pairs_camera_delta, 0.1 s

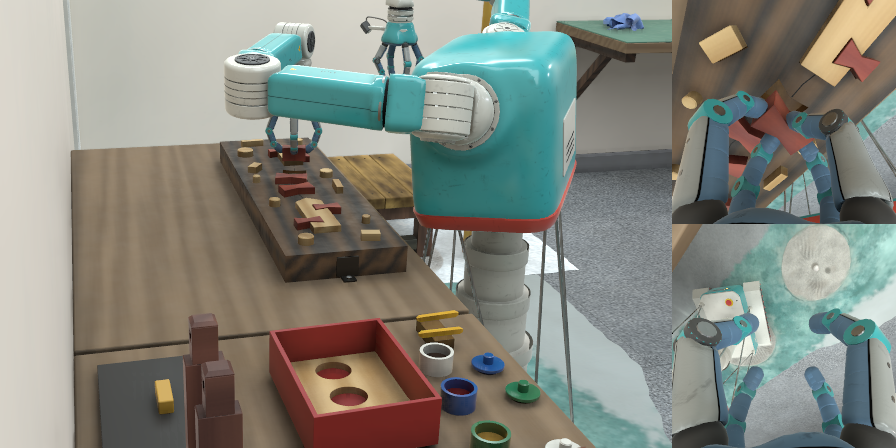R 146 -348 2088, -1 93 36, 95 -10 29, 60, tips 0 -36 123, 36 0 123, 0 37 123, -37 0 124. L -84 -154 1792, -1 94 35, -4 -35 94, 8, tips 0 11 122, 27 0 122, 0 -11 122, -26 0 122. Base. Camera 599, 3 -93 -36

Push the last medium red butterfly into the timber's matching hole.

R: position x=+0 y=+0 z=+0 grip=-1 thumb thumb_x=+0 thumb_y=+0 thumb_z=+0 index index_x=+1 index_y=+0 index_z=+1 middle middle_x=+0 middle_y=+0 middle_z=+0 ring ring_x=+0 ring_y=+0 ring_z=+0 | L: position x=+1 y=+16 z=+7 rotation rx=-4.8 ry=+2.1 rz=-2.9 grip=-8 thumb thumb_x=-1 thumb_y=-27 thumb_z=-22 index index_x=-42 index_y=-1 index_z=-30 middle middle_x=-1 middle_y=+38 middle_z=-39 ring ring_x=+43 ring_y=-1 ring_z=-33 | base forward=+0 left=+0 turn_left=+0.0
